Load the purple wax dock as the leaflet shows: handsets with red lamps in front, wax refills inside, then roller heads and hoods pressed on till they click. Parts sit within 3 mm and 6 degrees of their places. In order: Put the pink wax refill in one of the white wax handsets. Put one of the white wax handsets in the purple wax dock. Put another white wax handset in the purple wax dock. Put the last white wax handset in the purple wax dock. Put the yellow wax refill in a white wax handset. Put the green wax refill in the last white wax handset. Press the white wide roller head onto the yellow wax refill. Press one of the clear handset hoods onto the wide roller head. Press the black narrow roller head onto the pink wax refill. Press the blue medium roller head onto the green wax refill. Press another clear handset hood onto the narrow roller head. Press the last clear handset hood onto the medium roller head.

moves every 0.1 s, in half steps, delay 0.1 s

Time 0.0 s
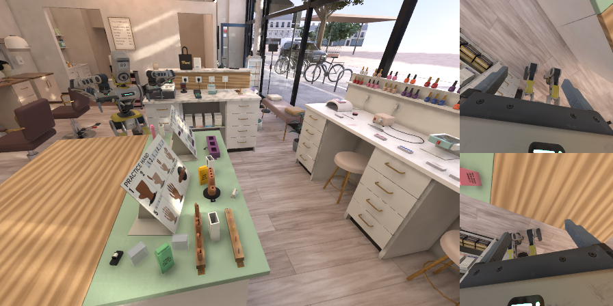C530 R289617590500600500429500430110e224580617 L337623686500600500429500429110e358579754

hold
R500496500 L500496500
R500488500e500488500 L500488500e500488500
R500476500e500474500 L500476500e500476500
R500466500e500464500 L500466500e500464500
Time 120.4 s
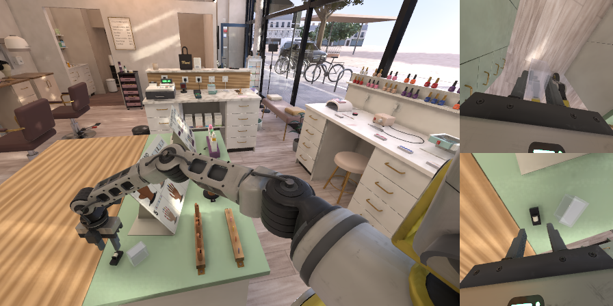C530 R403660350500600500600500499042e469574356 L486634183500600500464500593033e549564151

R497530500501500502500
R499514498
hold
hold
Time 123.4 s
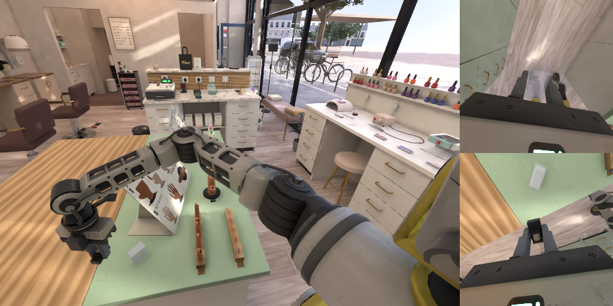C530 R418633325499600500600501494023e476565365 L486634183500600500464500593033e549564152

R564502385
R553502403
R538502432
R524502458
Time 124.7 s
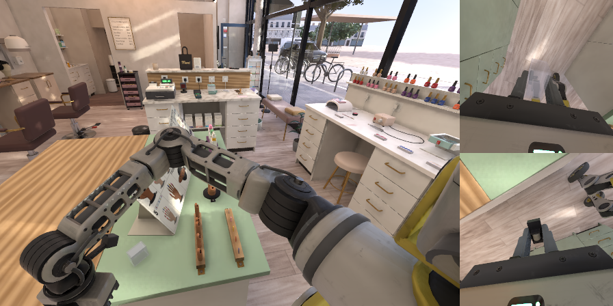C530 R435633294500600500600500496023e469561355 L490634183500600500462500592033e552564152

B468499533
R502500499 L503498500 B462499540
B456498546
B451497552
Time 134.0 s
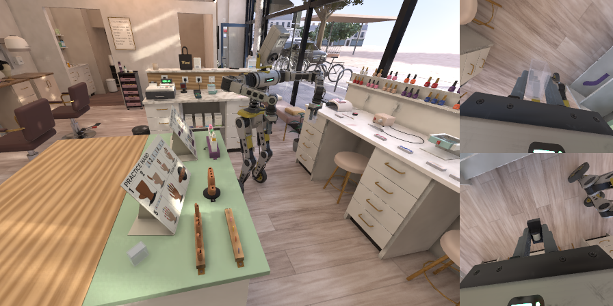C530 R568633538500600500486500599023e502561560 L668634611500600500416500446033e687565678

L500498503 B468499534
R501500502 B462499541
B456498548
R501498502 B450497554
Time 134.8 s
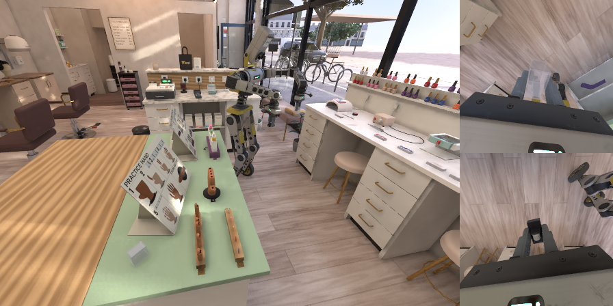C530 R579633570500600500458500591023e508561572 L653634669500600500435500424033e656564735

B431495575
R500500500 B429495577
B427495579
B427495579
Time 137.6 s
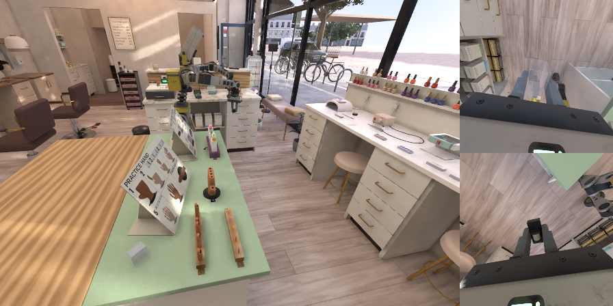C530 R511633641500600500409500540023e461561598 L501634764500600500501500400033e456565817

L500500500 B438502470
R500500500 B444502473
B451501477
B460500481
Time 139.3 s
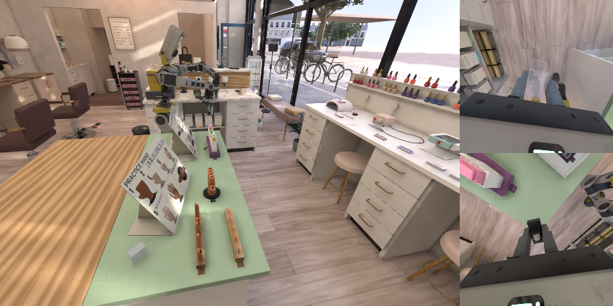C530 R464632622500600500415500553023e403561585 L473634745500600500487500401033e435565802

R500502497 L502500496 B520499443
B523499434
R499500498 B525499431
B525498432
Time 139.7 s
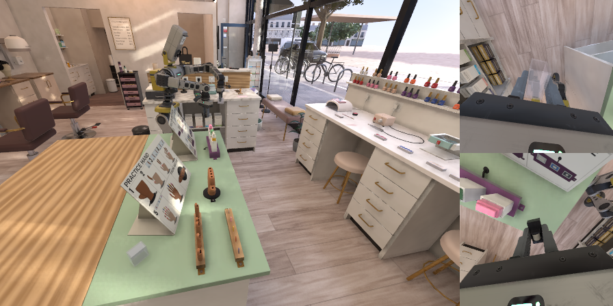C530 R458633606500600500424500565023e393561580 L485634727500600500472500404033e454565790

B522498438
B518499448
B513500462
L500500503 B507500478
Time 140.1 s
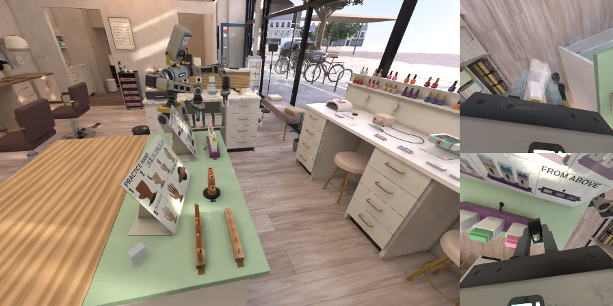C530 R447633588500600500437500578023e378561574 L496634702500600500455500411033e477565770

R501500502 L500500503
R501500502 L498500504
hold
hold
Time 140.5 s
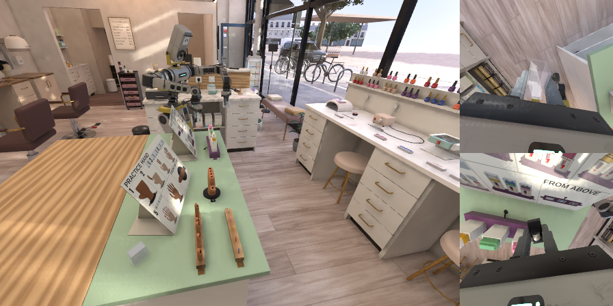C530 R444633585500600500441500580023e375561574 L497634697500600500452500413033e481565766

R500500500
hold
L500498500
hold
hold
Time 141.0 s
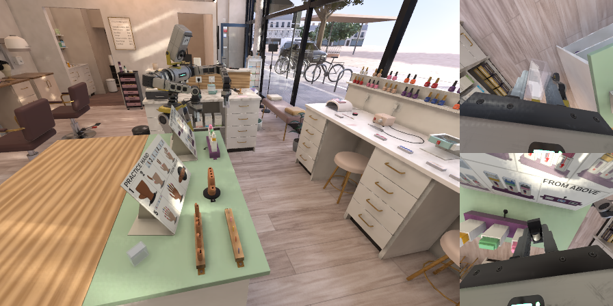C530 R445633585500600500441500580023e375561574 L497634697500600500452500413033e481565766

hold
R506500500500494500500
R513500499500484500500
R524500497500468500500
R536500495500454500500
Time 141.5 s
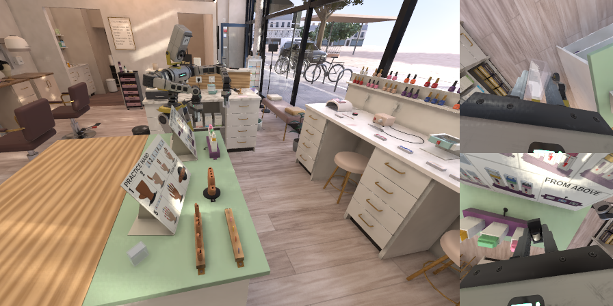C530 R446633585500600500436500577023e376561574 L497634697500600500452500413033e481565766

R549500495500440500500
R559500494500430500500
R561500494500424500500
R560500493499422498500
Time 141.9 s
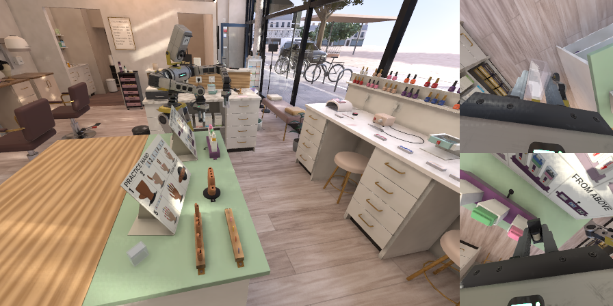C530 R455633584499600500410499544023e386561576 L497634697500600500452500413033e481565766

R553502493499430498500e550500517
R546504494500440500500e544502517
R536508495500456500500e534502515
R521514497500472500500e525506510
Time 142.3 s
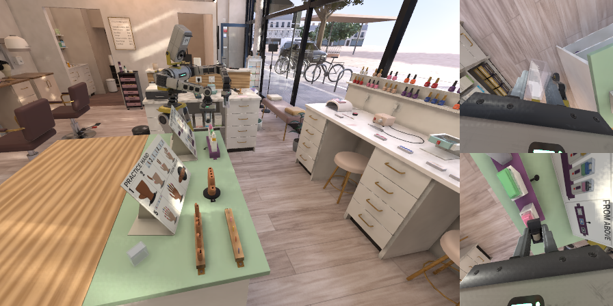C530 R468633583499600500400499490023e399562580 L497634697500600500452500413033e481565766

R511512498499486498500
R504508499
R500504500
hold
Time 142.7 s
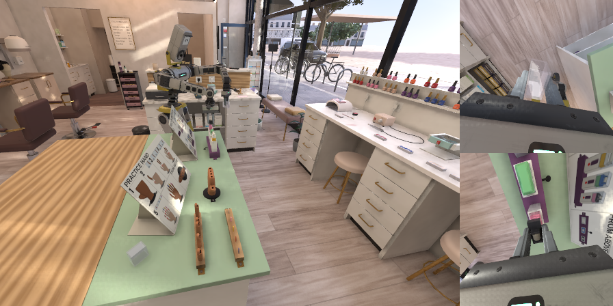C530 R470635582500600500402500481023e400563581 L497634697500600500452500413033e481565766

hold
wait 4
R498506501
R498512501
R497514500500498500500
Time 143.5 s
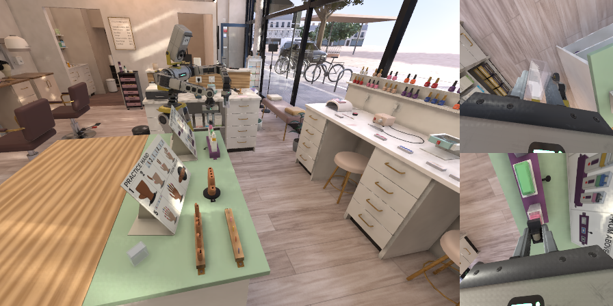C530 R470636583500600500402500481023e400563580 L497634697500600500452500413033e481565766

R500512500
R500512500
R500514500
R500516500
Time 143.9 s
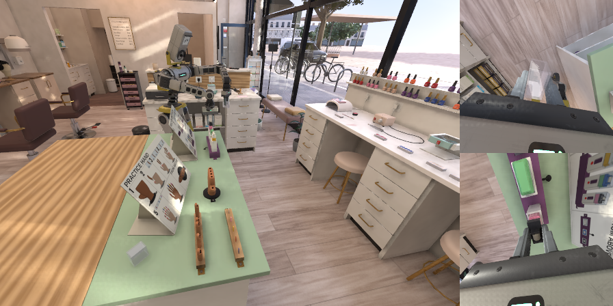C530 R470639583500600500402500480023e400564581 L497634697500600500452500413033e481565766

R500518500
R498526501
R497534500501500502500
R497532500
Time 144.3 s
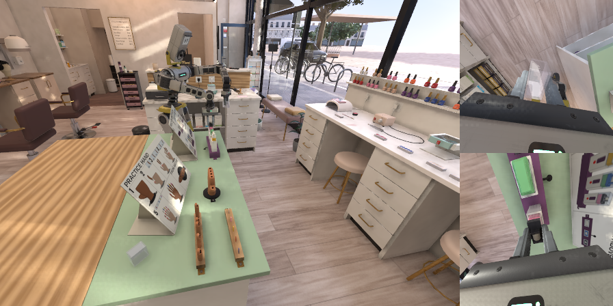C530 R470640583501600499402501481023e401565581 L497634697500600500452500413033e481565766

hold
hold
R497512500
R497500500
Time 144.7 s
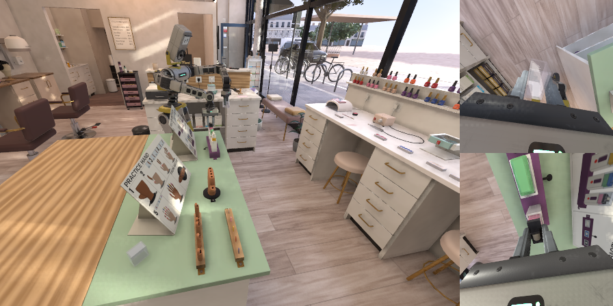C530 R470641583500600500402500481023e401566581 L497634697500600500452500413033e481565766

R500494500
R500488500
hold
hold
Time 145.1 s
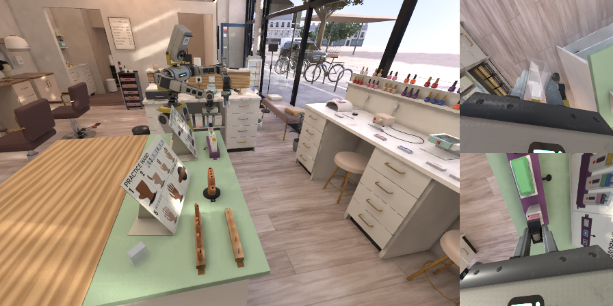C530 R470640583500600500402500480023e401565581 L497634697500600500452500413033e481565766

hold
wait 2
R500506500
R500512500500500500519
hold
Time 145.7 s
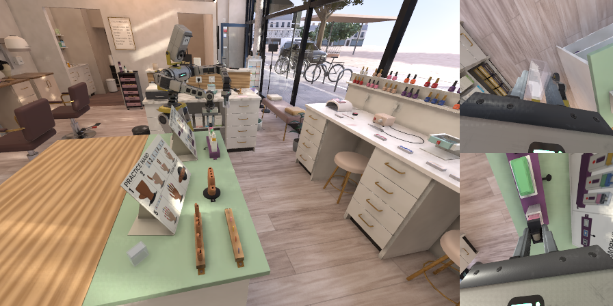C530 R470641583500600500402500481032e401566581 L497634697500600500452500413033e481565766

hold
hold
R500498500
R500484500
R498460501500502500500
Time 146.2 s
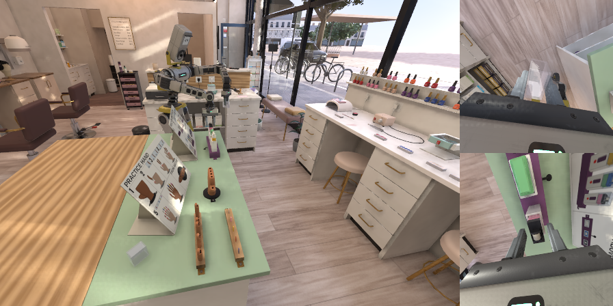C530 R470641583500600500402500480042e401566581 L497634697500600500452500413033e481565766

R492426499500506500500
R482396500500514500506
R458382497500532500500
R434384494500550500500e429454483
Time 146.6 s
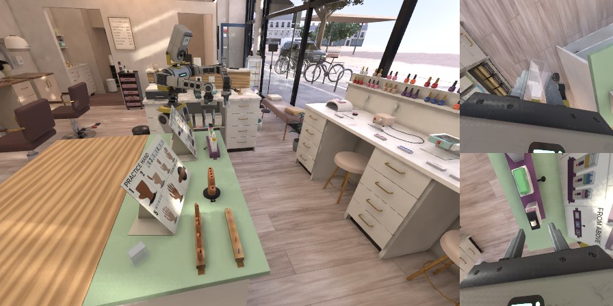C530 R465620582500600500400500493048e393558578 L497634697500600500452500413033e481565766

R409412490501568502500e408470480
R393444485501582502500e395492480
R384474477501588502500e389516483
R383492473501590502500e387530490
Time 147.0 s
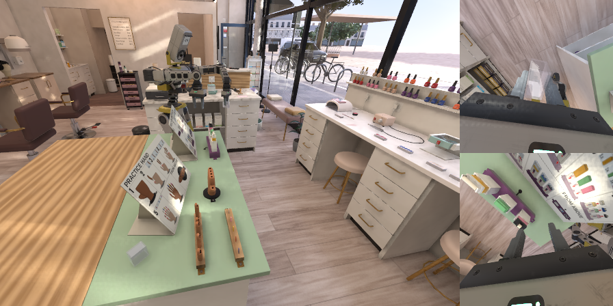C530 R444606579501600500412501547048e372555574 L497634697500600500452500413033e481565766

R384502468501590502500e390538499
R386504464500590503500
R388502457500590503500
R388502452501592502500
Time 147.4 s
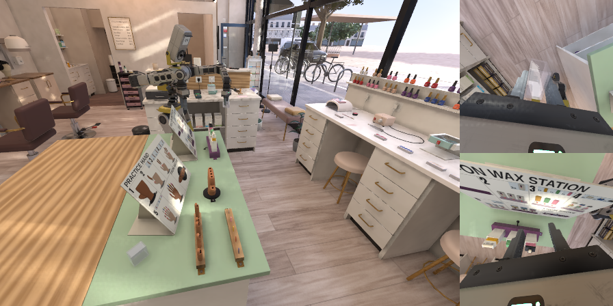C530 R423606573500600500451500587048e354562574 L497634697500600500452500413033e481565766

R392502446501592502500
R395504441500590503500
R399506437500590503500
R401514433501590502500e447526531
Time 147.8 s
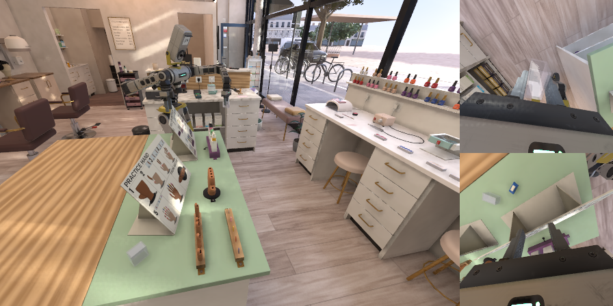C530 R398606560501600500524500597048e334576581 L497634697500600500452500413033e481565766

R407530430501588502500e444506533
R415548431498582501500e450490531
R432570440497568503500
R451586453498550501500
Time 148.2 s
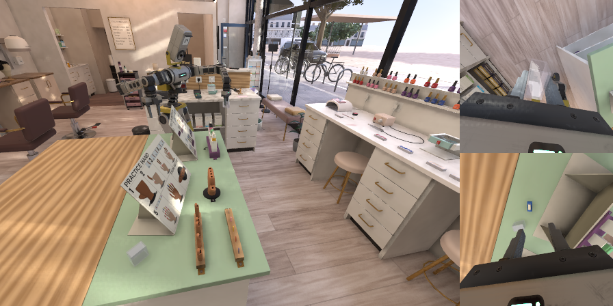C530 R382614547501600500570499571048e325577586 L497634697500600500452500413033e481565766

R472600471498528501500
R487606488498512501500e494504505
R496606498e500504500
R500606500e507506496
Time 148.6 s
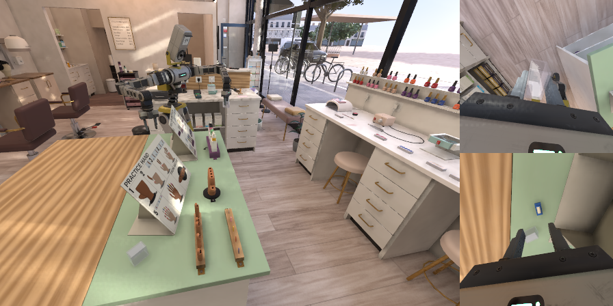C530 R376638542500600500582500557048e322577589 L497634697500600500452500413033e481565766

R500604500
R502598499
R500586500
R500568500
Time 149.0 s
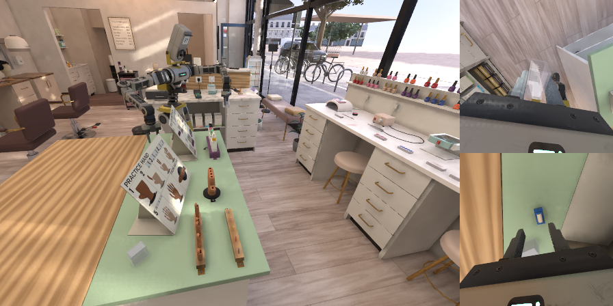C530 R376657542499600500582501557048e325577587 L497634697500600500452500413033e481564766

R500546500e521488484
R500528500e516488488
R501512502
hold
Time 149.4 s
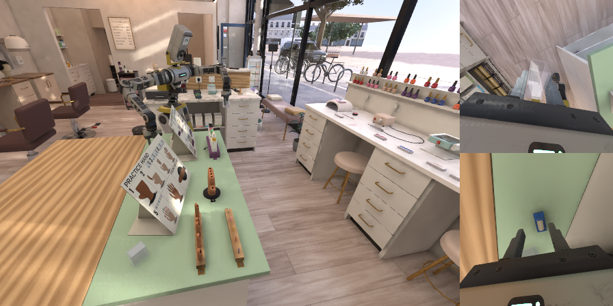C530 R376666542499600500582501557048e330574583 L497634697500600500452500413033e481565766

hold
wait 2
R501502502
R505506503
R510514505500502500500
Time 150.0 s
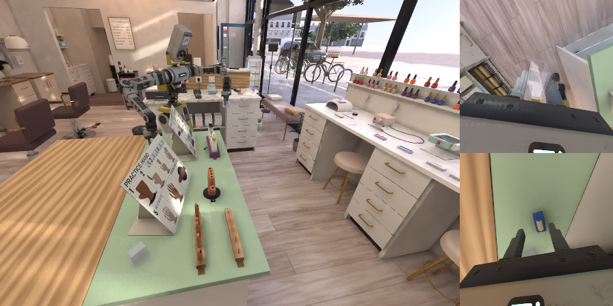C530 R377666542500600500582500557048e330574583 L497634697500600500452500413033e481564766

R508520506e518488487
R505526503e525488486
R503532500e528494486
R502532499e525498486
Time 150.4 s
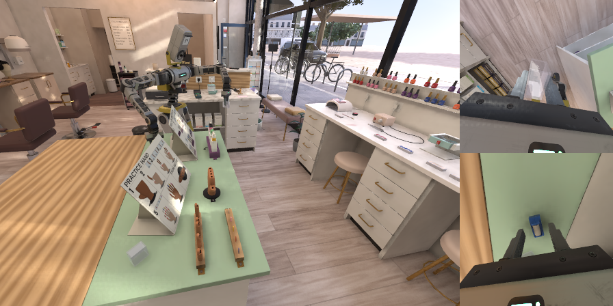C530 R378672543500600500583500556048e335572580 L497634697500600500452500413033e481564766

R500528500e522498489
R500518500
R501510502502500499460
R500504500500500500460
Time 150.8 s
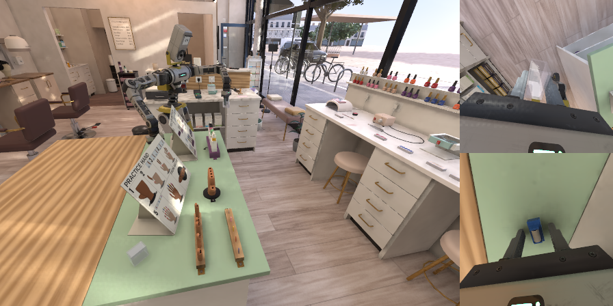C530 R378676543500600500583500556042e339572579 L497634697500600500452500413033e481565766

R500502500500500500460
R500500500500500500490
R500498500500500500490
R500484500500500500490
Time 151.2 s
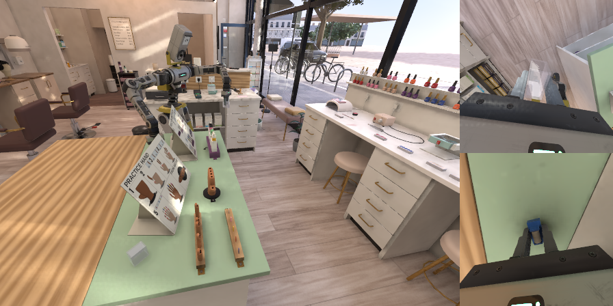C530 R378676543500600500583500556023e339572579 L497634697500600500452500413033e481565766

R500462500
R500430500e456486520
R500402500e449484526 Le499496498
R500384500
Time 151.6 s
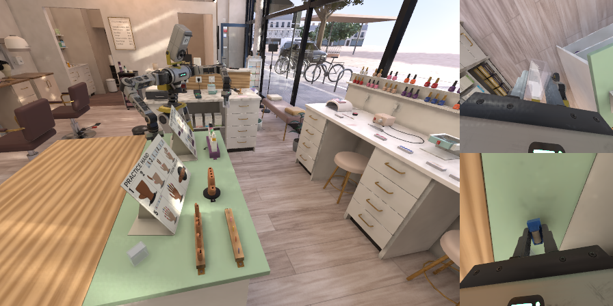C530 R379665543500600500583500556023e334571581 L497634697500600500452500413033e481564766

R497376500
R500372500
R500372500
R504374502e487502509
